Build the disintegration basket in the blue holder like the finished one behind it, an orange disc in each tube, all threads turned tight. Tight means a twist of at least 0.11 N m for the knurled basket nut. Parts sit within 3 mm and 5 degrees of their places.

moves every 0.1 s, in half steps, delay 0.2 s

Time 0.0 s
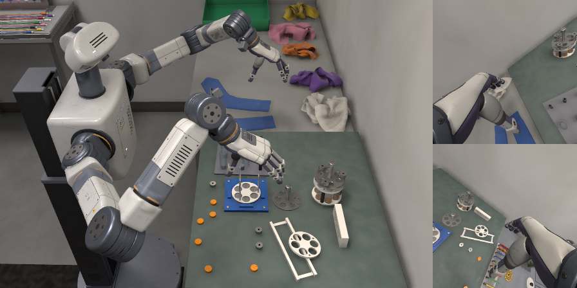C541 R518685442500600500600500496096t515488623i521606624m504606625r487607622l472604602e443684397 L540704576500600500400500504096t515512623i521394624m504394625r487393622l472396602e476697639

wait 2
R501502504502498500500
R502502509506498499500
R504504517509496498500
R505506524513494497500e495502497
R507506530517492496500e493502496
R508506537523492497500e495504497
R508506545528490496500e497506497
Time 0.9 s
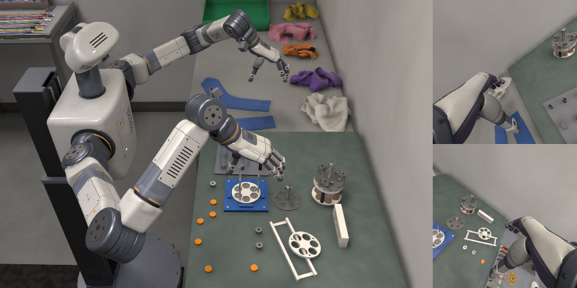C541 R519686446501600507600499499096t515488623i521606624m504606625r487607622l472604602e442685397 L540704576500600500400500504096t515512623i521394624m504394625r487393622l472396602e476697639

R507504551531490497500e493508494
R504502554538490496500e489508493
R503496560544490498500e489510493
R502490562548490499500e491510494
R502484564554492498500e491512494
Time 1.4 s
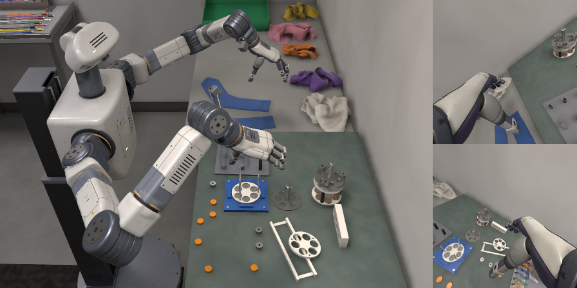C541 R521687457502596529600496506096t515488623i521606624m504606625r487607622l472604602e441686396 L540704576500600500400500504096t515512623i521394624m504394625r487393622l472396602e476697639

R500478562558494499500e484514490
R499468557563496502500e484514490
R501458549569500505500e485510493
R505450540572504506500e485512493
R508444527576506509500e480516489
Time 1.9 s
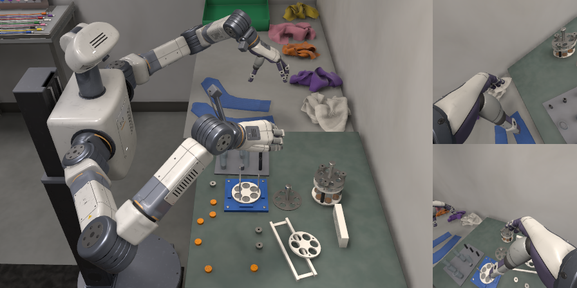C541 R521681474500572569599492509096t515488623i521606624m504606625r487607622l472604602e438689394 L540704576500600500400500504096t515512623i521394624m504394625r487393622l472396602e476697639

R514438509581510512500e480518489
R521438490585514515500e481514492
R529436470586520518500e479514491
R537436447591524523500e479514491
R541432421602526531500e477514491
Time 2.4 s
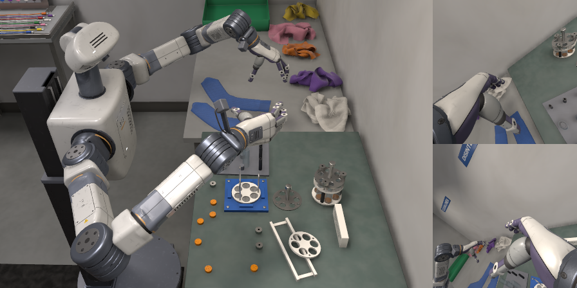C541 R524665480502515599600498498096t515488623i521606624m504606625r487607622l472604602e434692392 L540704576500600500400500504096t515512623i521394624m504394625r487393622l472396602e476697639

R541430394614526538500
R537426367629524544500
R529436349641518547500
R520456340647512546500
R513484343650506545500e477498495
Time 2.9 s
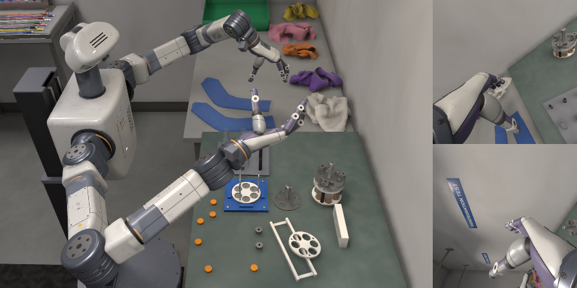C541 R534645458530436571594533491096t515488623i521606624m504606625r487607622l472604602e429694390 L540704576500600500400500504096t515512623i521394624m504394625r487393622l472396602e476697639

R509510363645502539500e481496496
R505528388639496536500e484496496
R506536421635490531500e492496498
R506532454628482525500e502490502
R507528479620478523500e504494501
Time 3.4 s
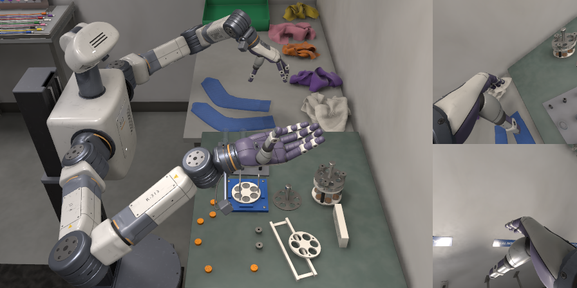C541 R539641418561427470577546544096t515488623i521606624m504606625r487607622l472604602e423694389 L540704576500600500400500504096t515512623i521394624m504394625r487393622l472396602e476697639

R504526491612480522500
R499536494603484526500
R495550487594492530500
R488562481582496537500
R479574475572500543500
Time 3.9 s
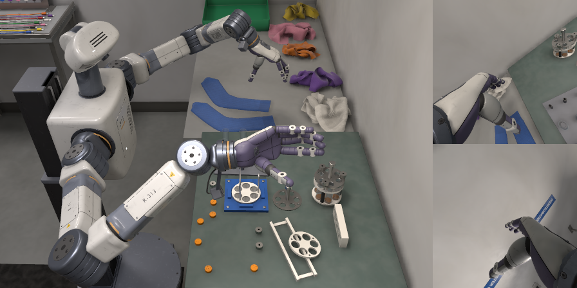C541 R540652410578494437562495578096t515488623i521606624m504606625r487607622l472604602e424693389 L540704576500600500400500504096t515512623i521394624m504394625r487393622l472396602e476697639

R472578477563502545500
R471578485559502546500
R473568500557500548500
R478558515559498548500
R485544529559498548500
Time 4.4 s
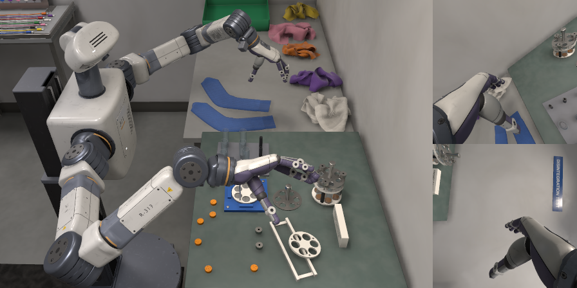C541 R535672406568556453569472567096t515488623i521606624m504606625r487607622l472604602e421694389 L540704576500600500400500504096t515512623i521394624m504394625r487393622l472396602e476697639

R491532539559498548500
R496522546555496545500e552496514
R497516549550496542500
R498510547542494538500
R495504540537494535500
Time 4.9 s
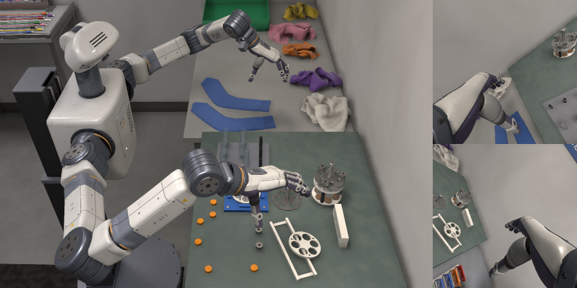C541 R530684416534594496580473553096t515488623i521606624m504606625r487607622l472604602e431692391 L540704576500600500400500504096t515512623i521394624m504394625r487393622l472396602e476697639

R492500535532494530500e536502514
R493500529525494524500e534502512
R494500525520494521500e528504511
R496498518515496516500
R495500511510498510500
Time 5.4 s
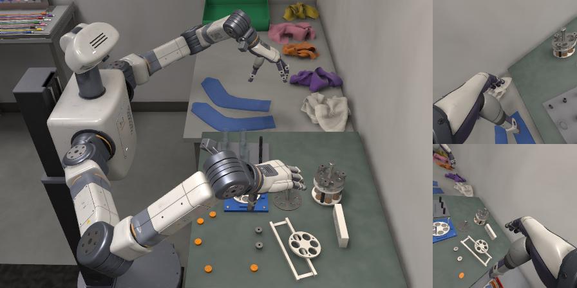C541 R527685426510597523584479550096t515488623i521606624m504606625r487607622l472604602e439692394 L540704576500600500400500504096t515512623i521394624m504394625r487393622l472396602e476697639

R499498506
hold
R500500500
hold
hold
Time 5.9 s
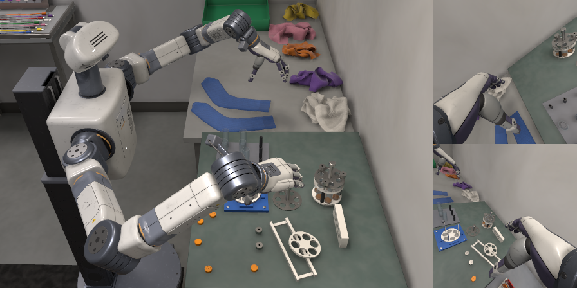C541 R527685429502595531584482551096t515488623i521606624m504606625r487607622l472604602e441692395 L540704576500600500400500504096t515512623i521394624m504394625r487393622l472396602e476697639

hold
Li501500500r500507501l500501501
Li502500500m501500500r500533498l502518507
Li502500500m502500500r501561474l505549500
Lr502555453l507562474
Lr500530451l504543454
Lr501507473l502516462
Lr501501489
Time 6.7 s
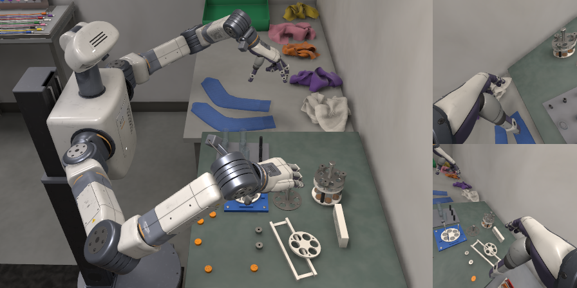C541 R527685429502595531584482551096t515488623i521606624m504606625r487607622l472604602e441692395 L540704576500600500400500504096t515512623i523394624m506394625r488458586l478456591e476697639

Lr501500495
R500508500 L499502496500502500500t500490501i501514501m500511500l500499495
R500524500 L497504487500506500500t500488501i501515501m500512500l500499496
R500548500 L495510476500510500500t500487501i500513500m500512500
R500578500 L495518470500512500500t500488500i500511500m500512500
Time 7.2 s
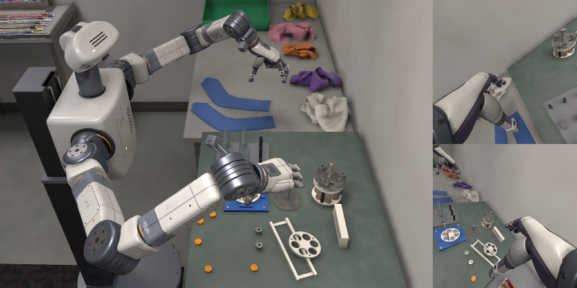C541 R527687429502595531584482551096t515488623i521606624m504606625r487607622l472604602e441693395 L540705575500600500400500506085t515504624i524407626m506403625r490460566l478461560e476697638

R500598498 L493524470500514500500t500487500i500512500m500512500
R498612498 L492526472500514500500t500488500i500512500m500512500
R498610500 L494524474500514500500t500489500i500512500m500512500
R500602502 L494526474500514500500t500490500i500512500m500512500
R500584502 L494526472500514500500t500490500i500505500m500512500
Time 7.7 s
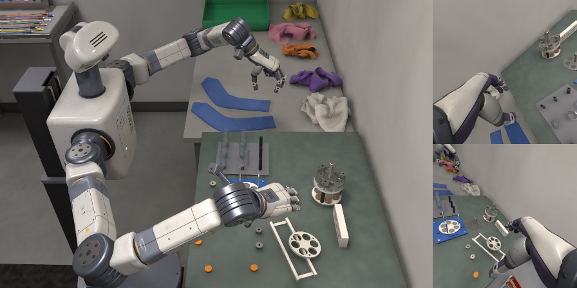C541 R526707429502595530584482551096t515488623i521606624m504606625r487607622l472604602e434700392 L538709569500600500401500516052t515488624i524422625m506419625r490460566l479461560e477699637

R500558500 L494526472500512500500t500491500i500504500m500505500
R500534500 L494526472500512500500t500497500m500504500
L494526472500514500500i500501500m500501500
R500504500 L494526474500514500500t500497499i500503499m500504499r500500499
L494526474500514500500t500498500i500501500m500501500r499500500
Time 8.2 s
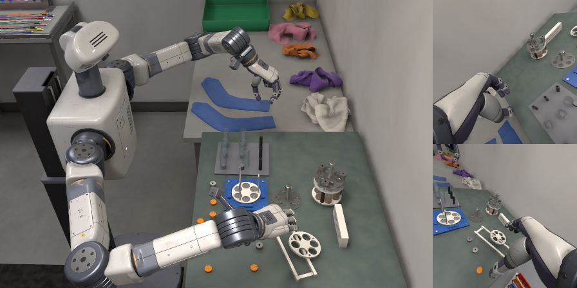C541 R526723429502595531584482551096t515488623i521606624m504606625r487607622l472604602e429704390 L537716562500600500404500527030t515476625i524432626m506431625r490460566l479461560e479703636

L494526474500514500500t500496499i500502499m500502499
L494526472500514500500t500500501i500499500m501499500
R500500500 L494528474498514500500
L494530474498514500500
L495528476500512500500
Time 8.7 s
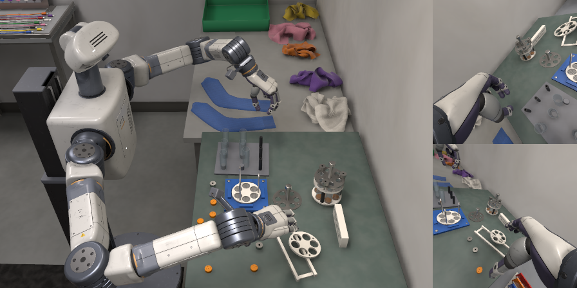C541 R526723429502595531584482551096t515488623i521606624m504606625r487607622l472604602e429704390 L535722555500600500408500538026t515474624i524433625m506433625r490460566l478461560e480706634

L495530476500512500500t500500499
L495530478500514500500
L495532478500514500500
L497532479500514500500
L496532481500514500500
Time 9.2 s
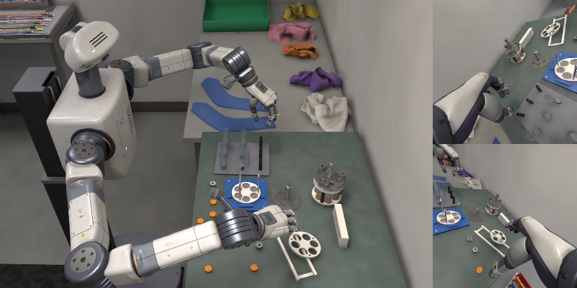C541 R526724429502595531584482551096t515488623i521606624m504606625r487607622l472604602e429704390 L534730550500600500413500549027t515474624i524432625m507433625r490460566l478461560e480711633

L496534483500514500500
L495534485500512500500
L497534487500512500500
L498536489500514500500
L500538492498514500500e495514505
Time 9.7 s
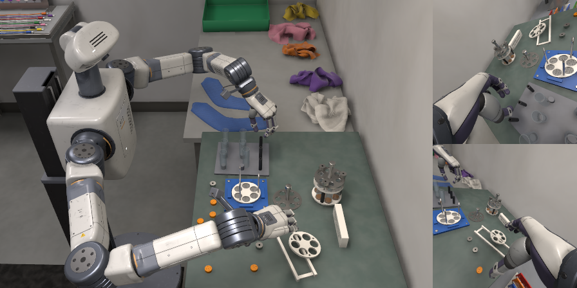C541 R526723429502595531584482551096t515488623i521606624m504606625r487607622l472604602e429704390 L533738545500600500419500559027t515474624i524432625m507433625r490460566l478461560e481715631

Re500496498 L499538494500514500500
L498536498500510500500
L498532498500506500500
L498526500
L498514500500502500500
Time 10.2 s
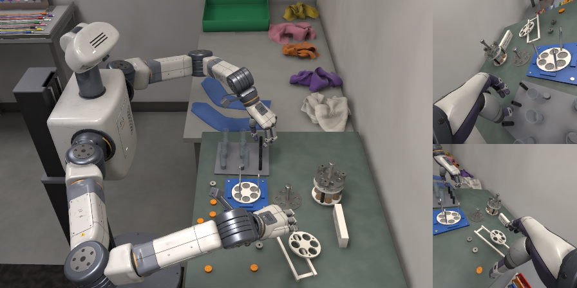C541 R526723429502595531584482551096t515488623i521606624m504606625r487607622l472604602e428704390 L532748543500600500426500567027t515474624i524432625m507433625r490460566l478461560e479720632

L500504500
hold
hold
L500500500
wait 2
L500520500
L500540500
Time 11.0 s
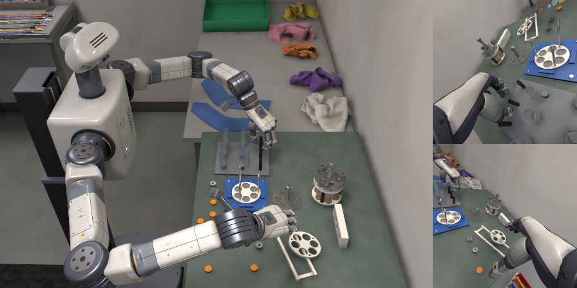C541 R526723429502595531584482551096t515488623i521606624m504606625r487607622l472604602e428704390 L532749543500600500426500568027t515474624i524432625m507433625r490460566l478461560e479721632

L500546500
L500536500
L500520500
L500510500
hold
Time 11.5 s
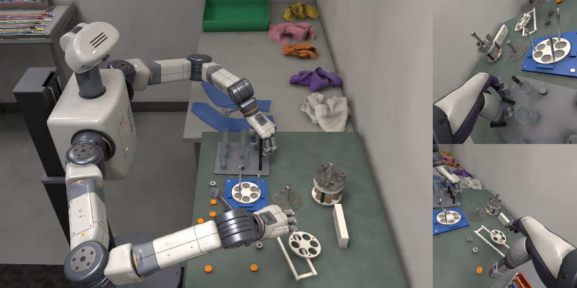C541 R526724429502595531584482551096t515488623i521606624m504606625r487607622l472604602e428704390 L532757543500600500426500568027t515474624i524432625m507433625r490460566l478461560e478724632

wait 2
Lt500496500i500504500m500504500
hold
Li500504500m500504500
Lt500497500i500504500m500504500
Lt500497500i500504500m500504500
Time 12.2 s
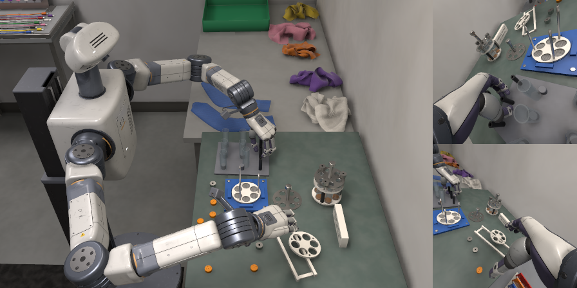C541 R526723429502595531584482551096t515488623i521606624m504606625r487607622l472604602e428704390 L532758543500600500426500568022t515472624i524435625m507435625r490460566l478461560e478725632

Lt500497500i500504500m500505500
Lt500497500i500504500m500505500
Lt500497500i500504500m500505500
Lt500497500i500504500m500505500
Lt500497500i500504500m500505500
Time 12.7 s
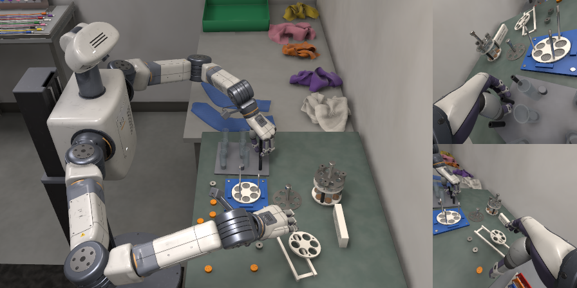C541 R526723429502595531584482551096t515488623i521606624m504606625r487607622l472604602e428704390 L532758543500600500426500568011t515467624i524441625m507442625r490460566l478461560e478725632

Lt499501500i500505500m500505500
Lm499500500
Lt500495499i499501500m499502499r500500499l501500499
Li499499499r500499498l501500498
Lt501493499i499500499m500503499r501500497l501500497
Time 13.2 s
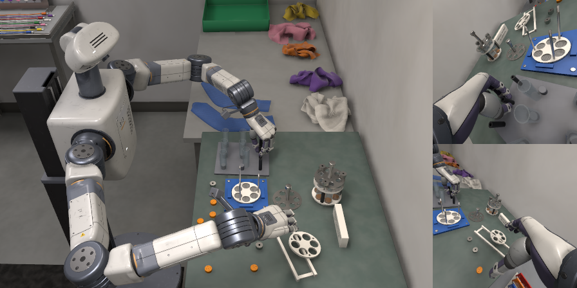C541 R526723429502595531584482551096t515488623i521606624m504606625r487607622l472604602e428704390 L532758543500600500426500568006t515467624i524446626m507447626r490460566l478461560e478725632

Lt501495499i500502499r500500497
Lr500500497l500500498
Lr500499498l500499498
hold
L500496500
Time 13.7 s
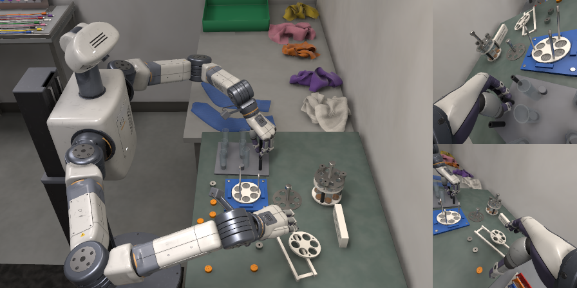C541 R526723429502595531584482551096t515488623i521606624m504606625r487607622l472604602e428704390 L532758543500600500426500568004t515465624i524445625m506447626r490460562l479461556e478725632

L500482500
L500466500
L500454498
L498446498
L494430488
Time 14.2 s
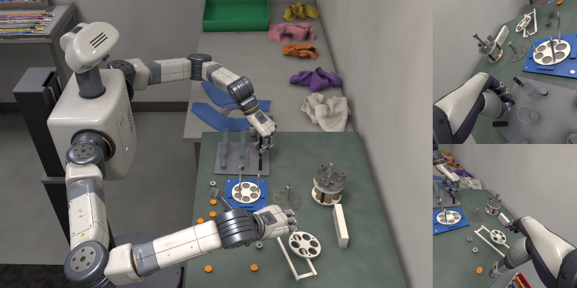C541 R526723429502595531584482551096t515488623i521606624m504606625r487607622l472604602e428704390 L532754543500600500426500568004t515465624i524445625m506447626r490459561l479460555e478723632

L487420476
L474416453e530456466
L462428434e535456453
L453448417
L449466408
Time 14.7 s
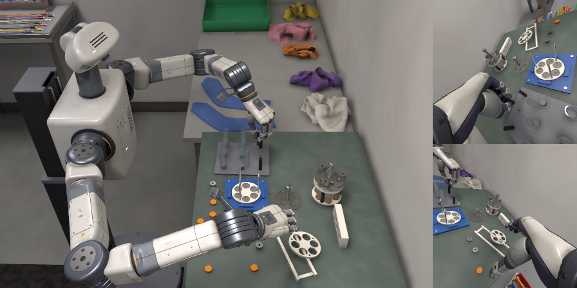C541 R526723429502595530584482551096t515488623i521606624m504606625r487607622l472604602e428704390 L529736537500600500426500568004t515465624i524445625m506447626r490459561l479460555e482716628

L448478404
L448484406
L455492420
L465500439
L481510465
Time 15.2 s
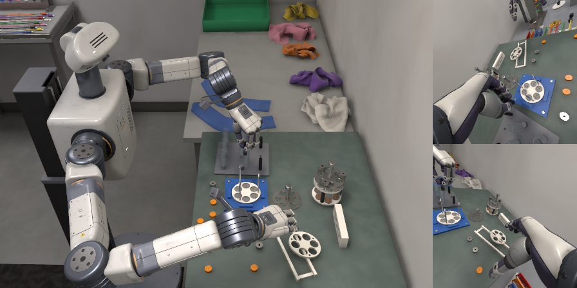C541 R526724429502595530584482551096t515488623i521606624m504606625r487607622l472604602e429704390 L516729515500600500426500568004t515465624i524445625m506447626r490459561l479460555e491709611

L491516486
L498516500
hold
hold
hold
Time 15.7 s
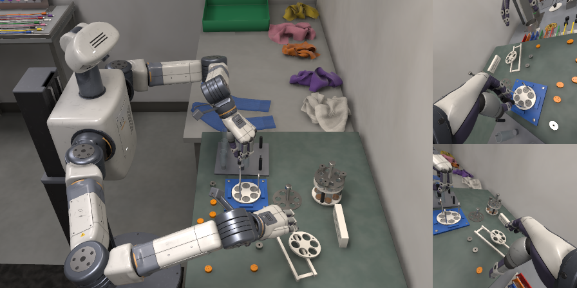C541 R526723429502595530584482551096t515488623i521606624m504606625r487607622l472604602e428704390 L513731508500600500426500568004t515465624i524445625m506447626r490459561l479460555e493710604

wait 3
L500502500
L500506500500500498500
L500510500501500496500
L500512500501500496500
L500512500
L500512500
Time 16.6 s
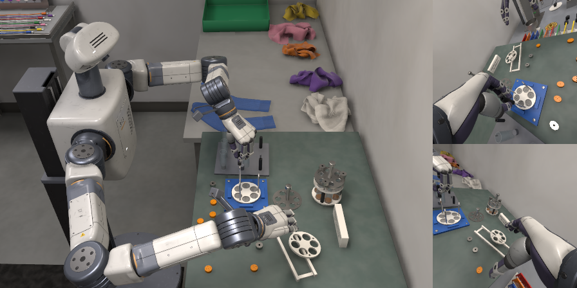C541 R526724429502595531584482551096t515488623i521606624m504606625r487607622l472604602e428704390 L513732508502600501426501568004t515465624i524445625m506447626r490459561l479460555e493711604

L500510500
L500510500
L500508500
hold
hold
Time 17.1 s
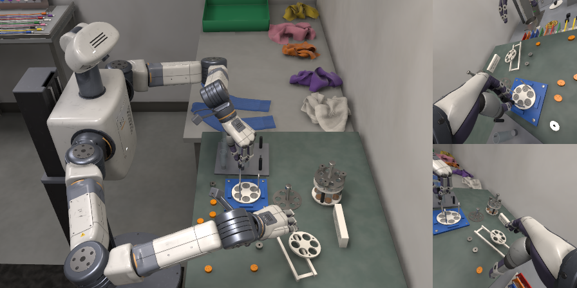C541 R526723429502595531584482551096t515488623i521606624m504606625r487607622l472604602e428704390 L513735508502600501426501568004t515465624i524445625m506447626r490459561l479460555e493712604

hold
L500520500e499502506
L500540500e496514507
L500556500
L500558500
L500560500
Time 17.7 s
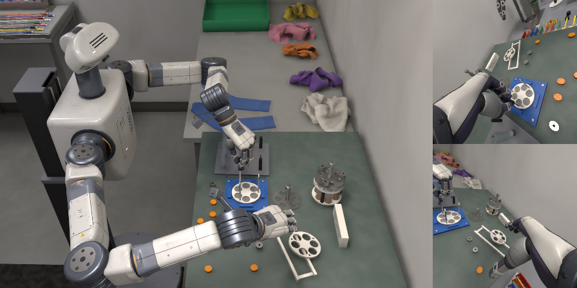C541 R526724429502595531584482551096t515488623i521606624m504606625r487607622l472604602e429704390 L513739508502600501426501568004t515465624i524445625m506447626r490459561l479460555e493713605

L500556500
L500546500
L500534500
L500520500
L500506500
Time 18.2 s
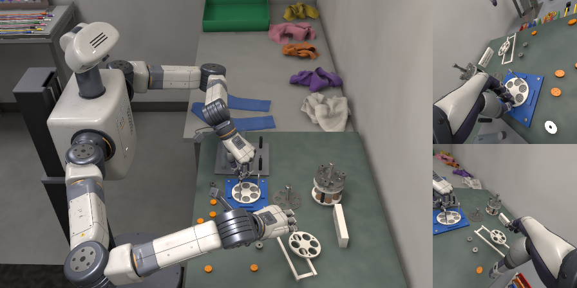C541 R526723429502595531584482551096t515488623i521606624m504606625r487607622l472604602e428704390 L513753508502600501426501568004t515465624i524445625m506447626r490459561l479460555e491721607

hold
hold
Rm500499500
Ri498500500m500485500r500492501l500499501
Ri496500500m500453485r500462496l502480507
Ri495500500m501445465r502437471l505448498
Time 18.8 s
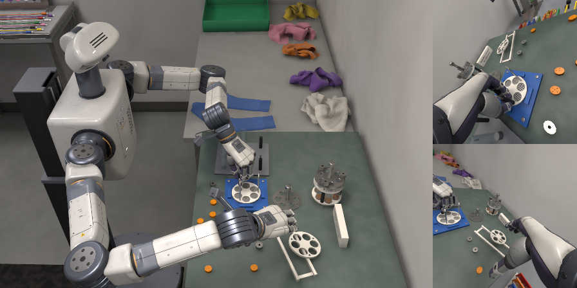C541 R526724429502595531584482551096t515488623i521606624m504602625r488605622l472604602e428704390 L513755508502600501426501568004t515465624i524445625m506447626r490459561l479460555e490723607

Rm502459453r502447450l507438471
Ri498500500m502483464r502474451l505459452
Rm501495483r501496473
Rm501498495l500500485
Rl501500498
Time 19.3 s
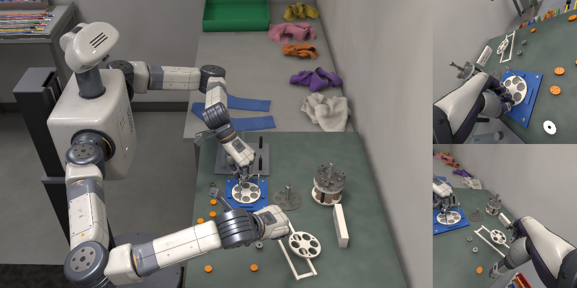C541 R526723429502595531584482551072t515488623i516605624m506545577r490540571l479538569e428704390 L513755508502600501426501568004t515465624i524445625m506447626r490459561l479460555e490723607

Rt500511501i500489501r500500499l500500497 Lt500498499i499501499m500501499
L500498500t501500500i500501500m500501500
Rt500513501i500487500r500500499 L500496500t500502500i500498500m500498500
Rt500510497i499487489 L500494500t500504500i500496500m500496500
Rt500511490i500486484 L500482500500502500500t500510500i501488500m500485500r500500501l500500501
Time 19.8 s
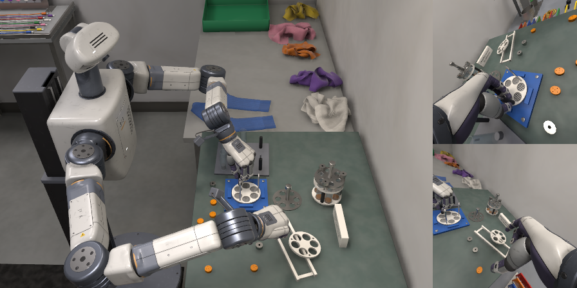C541 R526723429502595531584482551056t515498624i516595625m507543575r490540567l478539560e428704390 L513755508502600501426501568005t516466624i524445625m506447626r490459561l479460555e490723607

Rt501513483i501489485 L502462500500508500500t500509500i500488500m500486500r500500502l500501502
Ri501497493 L506438508500516500500t500505500i500492500m500490500l500501503
Rt500505492i501497497 L516420518500526500500i499497500m500497500r500500502
Rt499504497i500497499 L533420536500534502500r500500502l500500502
Rt500501500i500500499 L549442554500536502500r500500502
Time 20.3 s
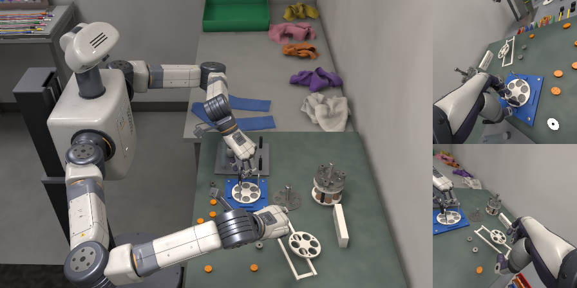C541 R526724429502595531584482551030t516515608i516578609m507543575r490540566l478539560e428704390 L513746509502600501431501573028t516475624i524432625m506432626r490459563l478461557e491719607

Rt501507498i501494498m500500498r500500498l501501499 L564476570500536502500r500500502
Rt500502499i500498500m500500499r500500499l501500500 L569506575500536502500
Rt500506498i501494499m500500498r500500498l501500499 L561536567500534502500l501500501
Rt500498500i500502501m500500501r500500501l500500501 L543558547500532502500
L525562526500524502500
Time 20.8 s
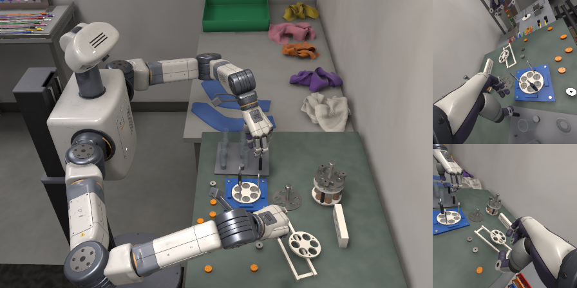C541 R526723429502595531584482551022t516521606i517573607m507543573r490540565l479539559e428704390 L527738524501600500457501590028t516475624i524432625m506432626r490460566l478461559e488715618

Ri499503501 L510550510502514500500e492520506
L502530502e497506503
hold
hold
L500500500
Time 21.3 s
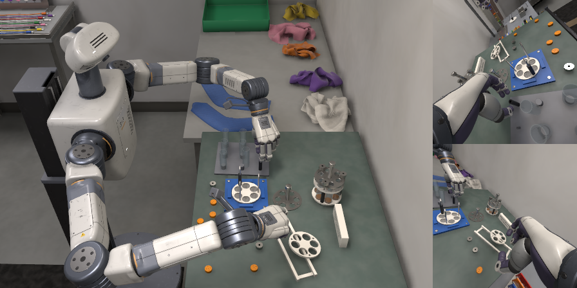C541 R526724429502595531584482551025t516519606i516574608m507543574r490540566l479539560e428704390 L531749529500600500470500595028t516475624i524432625m506432626r490459566l479461560e486721621

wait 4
L500520500
L500540498
L500550500
L500540500
L500522500
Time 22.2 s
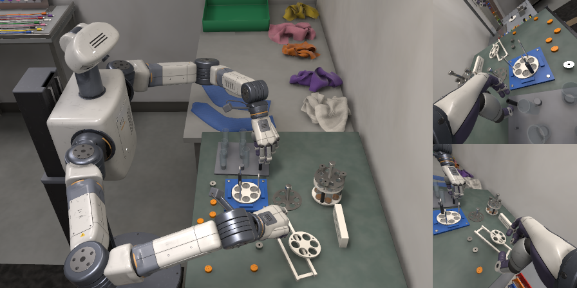C541 R526723429502595531584482551025t516519606i516574608m507543574r490540566l479539560e429704390 L531753529500600500470500595028t516475624i524432625m506432626r490459566l479461560e485722621

L500508500
hold
hold
Lt499495500i500505500m500506499
hold
Lt500495500i500505500m500506500
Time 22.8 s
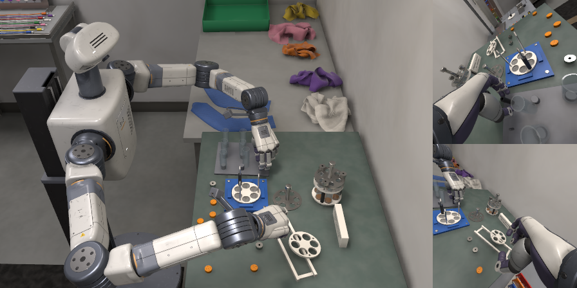C541 R526723429502595531584482551025t516519606i516574608m507543574r490540566l479539560e429704390 L531758529500600500470500595028t515475624i524432625m506432626r490459566l479461560e484725621

Lt500495500i500505500m500505500
Lt500496500i500505500m500505500
Lt500496500i500505500m500505500
Lt500495500i500505500m500505500
Lt500495500i500505500m500505500
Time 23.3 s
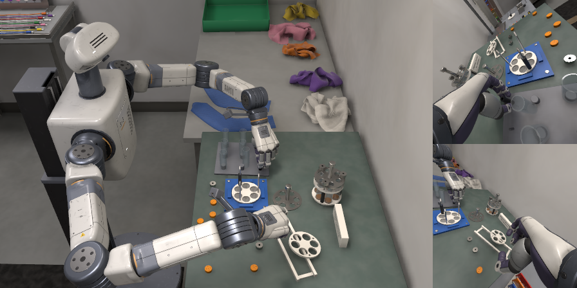C541 R526723429502595531584482551025t516519606i516574608m507543574r490540566l479539560e429704390 L531758529500600500470500595011t515467624i524441626m506441625r490459566l479461560e484725621

Lt500495500i500506500m500505500
Lt500498499i500502499m500501499
Lt500494498i499502499m500502499r500500498l500500498
Li499501499r500500497
Lt501493498i499503499m499503499l500500497
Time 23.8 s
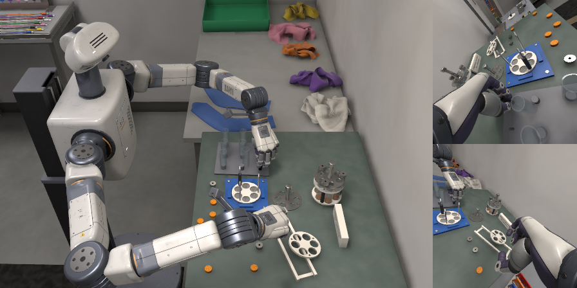C541 R526723429502595531584482551025t516519606i516574608m507543574r490540566l479539560e429704390 L531758529500600500470500595005t515465625i524446626m507445626r490459566l479461560e484725621

Lm499504498r500500497
hold
Lr499499498l500499498
hold
L500498500
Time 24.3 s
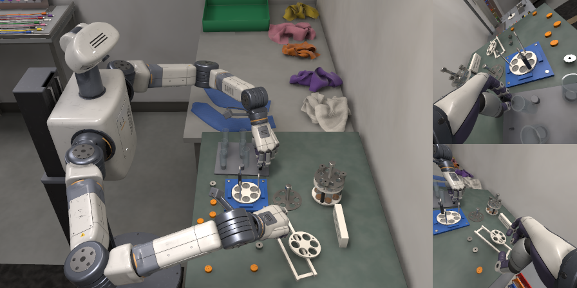C541 R526723429502595531584482551025t516519606i516574608m507543574r490540566l479539560e429704390 L531758529500600500470500595003t515463625i524445626m506446625r490459561l479460556e484725621

L500482500
L500466500
L500454498
L499448496500498500500
L496436481500494500500
L494426462500490500500
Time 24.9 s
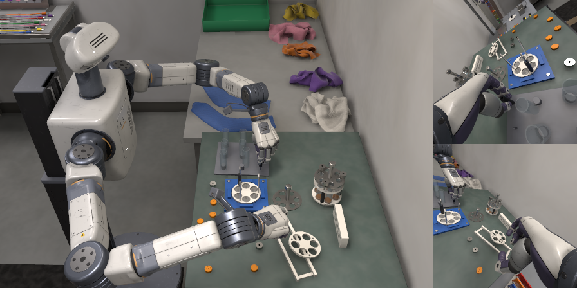C541 R526723429502595531584482551025t516519606i516574608m507543574r490540566l479539560e429704390 L531753529500600500470500595003t515463625i524445626m506446625r490459561l478460555e485723621

L492428437500488500500e527456453
L490436418500486500500e531454435
L487446405500486500500e530460425
L487456403500486500500e527462418
L488468417500488500500
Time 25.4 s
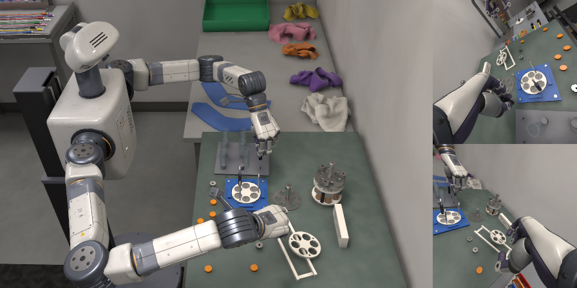C541 R526723429502595530584482551025t516519606i516574608m507543574r490540566l479539560e428704390 L529735515500600500461500592003t515463625i524445626m506446625r490459561l478460555e492712608

L492480437500492500500
L496498464498494500500
L499512485
L498516498
hold
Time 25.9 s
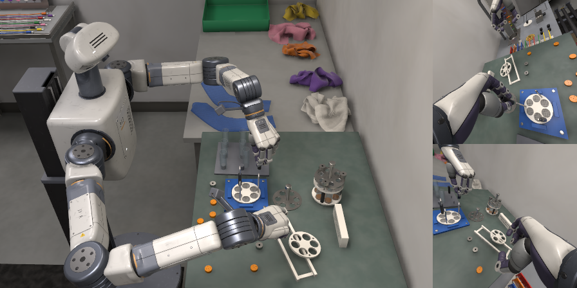C541 R526724429502595531584482551025t516519606i516574608m507543574r490540566l479539560e428704390 L527729499500600500454500589003t515463625i524445626m506446625r490459561l478460555e495707596

hold
hold
hold
Lt500494499i499504499
hold
